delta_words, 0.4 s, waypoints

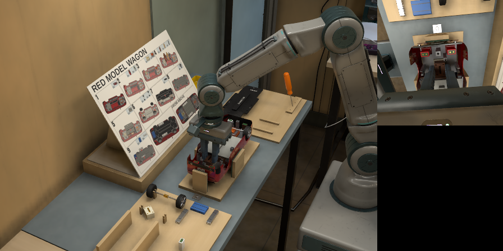R 47 891 1135, 0 100 0, -88 0 47, 21. Camera 983, -1 57 82, 100 2 0

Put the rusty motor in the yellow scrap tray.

R right 1 up 31 away 1 close 20
